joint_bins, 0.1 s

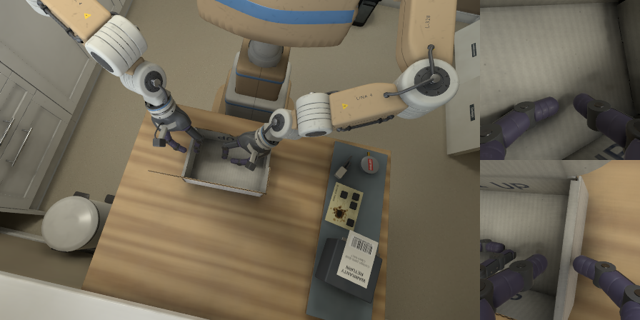R joints 91 34 -93 102 -65 -7 -117, 451 -147 914, 25 31 -92, 10 -95 -30, 22, tips 0 -19 146, 0 19 147. L joints 82 11 -102 86 -42 -11 -118, 436 -32 848, 22 -51 -83, -18 -86 48, 12, tips 0 20 146, 0 -9 143. Torso joints 493. Base. Camera 641 5 1547, -28 -1 -96, -20 98 5

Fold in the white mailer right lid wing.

126 138 133 122 135 142 119 44 128 128 128 128 128 128 128 128 128 128 128 128 128 130 128 128 128 128 127 128 128 128 128 128
